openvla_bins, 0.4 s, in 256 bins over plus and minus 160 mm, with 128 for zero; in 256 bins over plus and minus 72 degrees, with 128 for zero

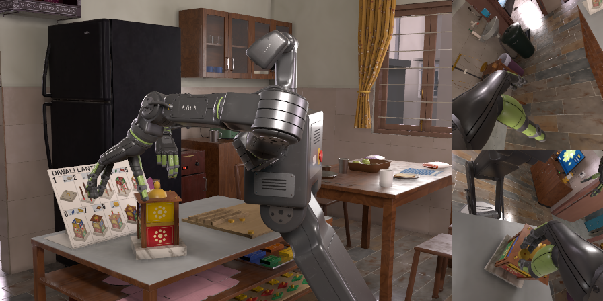R -196 83 1855, 0 99 11, 32 11 -94, 17, tips 15 29 124, 24 61 125, 6 61 125, -10 42 56, -22 42 51. L -238 98 1177, -1 99 12, 95 5 -31, 96, tips 15 12 123, 21 -106 124, 4 -106 125, -13 -107 122, -28 -104 102. Base. Camera 574, 1 -99 -12

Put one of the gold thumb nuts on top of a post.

126 128 125 128 128 128 6 128 128 128 128 128 128 128 128 128 128 128 128 128 128 128 126 130 126 128 128 128 255 128 128 128 128 128 128 128 128 128 128 128 128 128 128 128 128 128 128
